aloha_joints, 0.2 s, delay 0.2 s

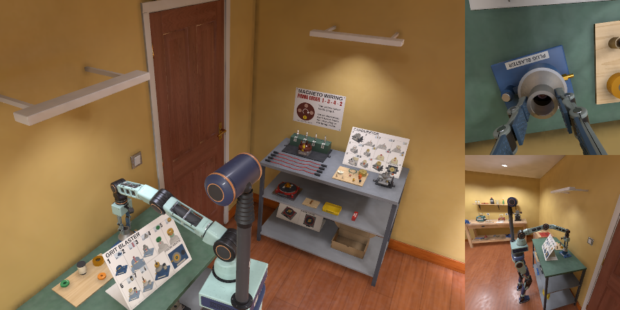R joints 6 70 -23 39 22 72 163, 710 -167 952, 3 -1 -100, 7 100 -1, 42. Torso joints 430. Base. Camera -415 1130 2307, 32 -82 -48, -93 -37 1
[0.108, 1.217, -0.397, 0.688, 0.383, 1.254, 2.845, 0.30, 0.430, 0.000, 0.000, 0.000]

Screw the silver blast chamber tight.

[0.058, 1.246, -0.568, 0.681, 0.558, 1.287, 3.015, 0.23, 0.429, 0.000, 0.000, 0.000]
